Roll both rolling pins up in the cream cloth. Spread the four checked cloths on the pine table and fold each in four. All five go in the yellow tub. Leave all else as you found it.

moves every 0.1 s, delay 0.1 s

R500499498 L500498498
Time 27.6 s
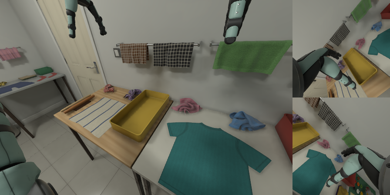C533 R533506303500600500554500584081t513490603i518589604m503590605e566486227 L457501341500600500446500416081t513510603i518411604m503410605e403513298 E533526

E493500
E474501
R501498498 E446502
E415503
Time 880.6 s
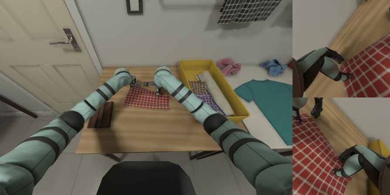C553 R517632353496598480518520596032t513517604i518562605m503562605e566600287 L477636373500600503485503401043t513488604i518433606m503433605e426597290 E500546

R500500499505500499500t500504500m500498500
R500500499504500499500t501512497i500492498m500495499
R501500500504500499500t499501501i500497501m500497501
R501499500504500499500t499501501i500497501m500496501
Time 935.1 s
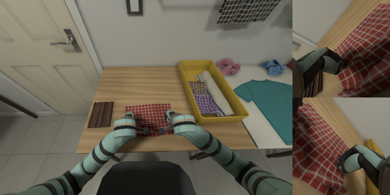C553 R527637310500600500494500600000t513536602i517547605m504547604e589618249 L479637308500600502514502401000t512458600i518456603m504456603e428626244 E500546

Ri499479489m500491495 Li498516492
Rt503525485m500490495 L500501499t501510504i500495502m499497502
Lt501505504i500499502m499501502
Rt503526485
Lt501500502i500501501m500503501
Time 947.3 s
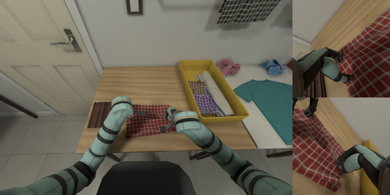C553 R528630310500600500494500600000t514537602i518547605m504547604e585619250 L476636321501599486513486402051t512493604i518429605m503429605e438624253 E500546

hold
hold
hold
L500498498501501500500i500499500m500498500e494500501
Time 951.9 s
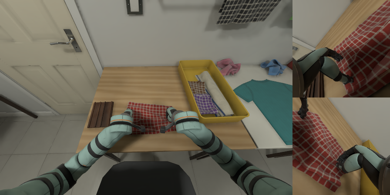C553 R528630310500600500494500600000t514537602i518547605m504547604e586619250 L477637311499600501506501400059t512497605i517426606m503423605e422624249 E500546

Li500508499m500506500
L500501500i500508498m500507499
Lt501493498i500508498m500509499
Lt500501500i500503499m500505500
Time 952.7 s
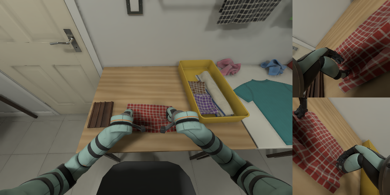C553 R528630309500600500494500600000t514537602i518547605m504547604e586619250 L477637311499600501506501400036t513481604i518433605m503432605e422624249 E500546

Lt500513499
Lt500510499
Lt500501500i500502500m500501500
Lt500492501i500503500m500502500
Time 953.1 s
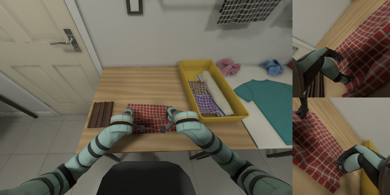C553 R528630309500600500494500600000t514537602i518547605m504547604e586619250 L477637311499600501506501400058t512498604i518427605m503428605e422624249 E500546

L499501499t501480500i500509500m500505500
Lt502471497i499515499m500508499
Lt503467493i499517497m500510498
Lt502476494i500514497m500510498
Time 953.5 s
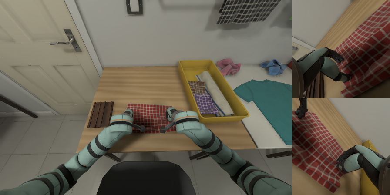C553 R528630310500600500494500600000t514537602i518547605m504547604e585619250 L477637311499600501506501400040t512486604i518436605m503432605e422624249 E500546

L500501500t501490497i500508498m500508499
Lt499503502i500500501m500502501
Lt498516505i500491502m500496502
Lt498522505i501486502m500492502
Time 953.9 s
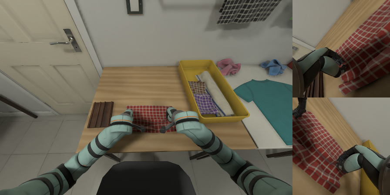C553 R528630309500600500494500600000t514537602i518547605m504547604e586619250 L477637311499600501506501400007t514465600i517448603m503442603e422624249 E500546

Lt499521503i501485502m500491502
Lt499520502i501488501m500492501
Lt500518501i500496500
Lt500516501i499500500m500496500
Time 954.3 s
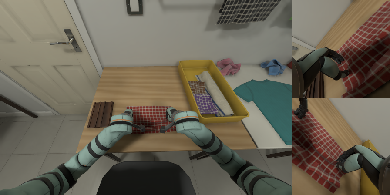C553 R528630309500600500494500600000t514537602i518547605m504547604e586619250 L477637312499600501506501400035t512481604i518433605m503434605e422624249 E500546

Lt501514500i500502500m500499500
Lm500501500
L500501498t501501500i500503500m500503500
Lt501494501i500503500m500501500
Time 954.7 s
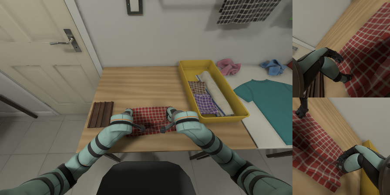C553 R528630309500600500494500600000t514537602i518547605m504547604e586619250 L477637312499600501506501400048t512493604i518433605m503431605e423624249 E500546

L500501499t502479498i499511498m500505499
Lt503467493i499518496m500509498
Lt504463489i499520494m500512497
Lt500506502i501494502m500501501
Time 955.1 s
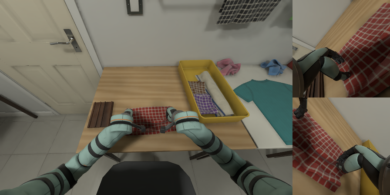C553 R528630310500600500494500600000t514537602i518547605m504547604e586619250 L477637311499600501506501400026t513478603i517443604m503436604e423624249 E500546

L500499499500500500500t498519505m500496502
Lt498526505i501485503
Lt499519502i501491501m500496501
Lt499516501i500495500m500499500
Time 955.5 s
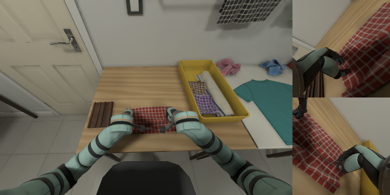C553 R528630309500600500494500600000t514537602i518547605m504547604e586619250 L477637311499600501506501400027t513478604i518439605m503438605e423624249 E500546

Lt500512501i499500500
L499501499i500502500
hold
Lt501503500
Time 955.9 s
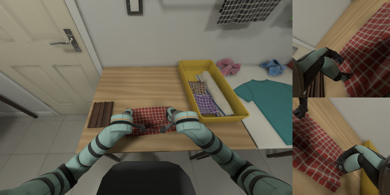C553 R528630309500600500494500600000t514537602i518547605m504547604e586619250 L477636311499600500506501400041t512490605i518436605m503437605e423624249 E500546

Lt501501500
Lt501500500
Lt501499500
L499502499t501498500
Lt501497500
Lt501496501
Lt501495501
Lt501494500
Lt501493500
L500501500t501492499
Lt501492499
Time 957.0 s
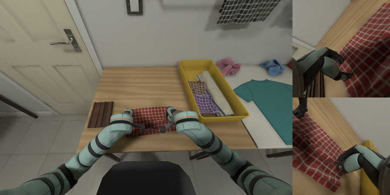C553 R528630310500600500494500600000t514537602i518547605m504547604e585619251 L477636311499600500506500400039t512489605i518437605m503437605e423624249 E500546

Lt501493499
L499501499
Lt501496500
hold
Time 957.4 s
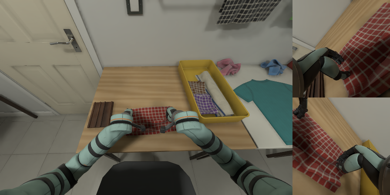C553 R528630310500600500494500600000t514537602i518547605m504547604e586619250 L477636311499600500506500400034t513483604i518437605m503437605e423624249 E500546

hold
Lt500498500
Lt500499500
hold
hold
Lt501500500
Lt500501500
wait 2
Lt500501500
hold
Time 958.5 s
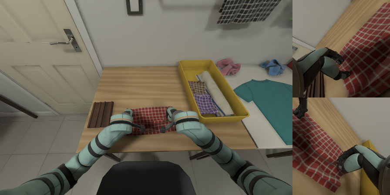C553 R528630309500600500494500600000t514537602i518547605m504547604e586619250 L477637311499600501506501400034t513483604i518437605m503437605e423624249 E500546

Lt500502500
hold
hold
L500501499t499502501
hold
hold
Lt500503501
hold
hold
Lt500504500
L499501499
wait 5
L500502498
hold
Lt500504501
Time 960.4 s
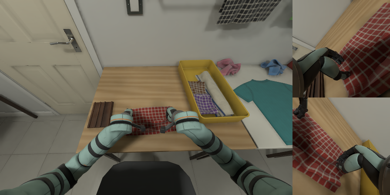C553 R528630309500600500494500600000t514537602i518547605m504547604e586619250 L477637311499600501506501400034t513484604i518437605m503437605e423624249 E500546

L499501499
hold
hold
hold
L500502498t499505500
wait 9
Lt500504501
hold
hold
hold
Lt501504500
hold
hold
hold
hold
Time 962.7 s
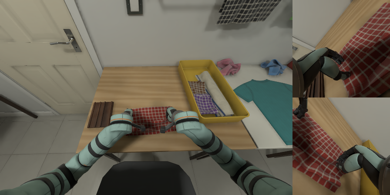C553 R528630309500600500494500600000t514537602i518547605m504547604e586619250 L477636311499600500506501400035t513484605i518437605m503437605e423624249 E500546

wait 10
Lt501503501
hold
hold
hold
hold
hold
hold
Lt501503500
L499501499
hold
L500502499
hold
hold
hold
L500501499
hold
Lt500502500
hold
hold
hold
L499502498
hold
hold
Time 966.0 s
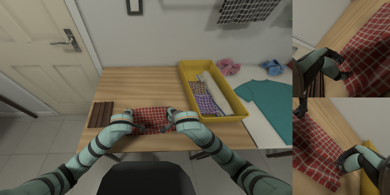C553 R528630309500600500494500600000t514537602i518547605m504547604e586619250 L477637311499600501506501400035t513485604i518437605m503437605e423624249 E500546

L500501499
hold
L500502499
hold
Lt501502501
hold
L499501499
hold
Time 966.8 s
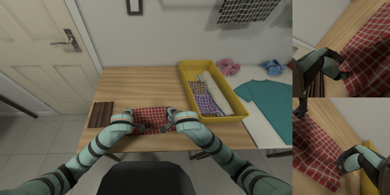C553 R528630309500600500494500600000t514537602i518547605m504547604e586619250 L477637312499600500506500400035t512484604i518437605m503437605e423624249 E500546

hold
L500502499
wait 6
L500501499
hold
Lt501501500
L499502498
hold
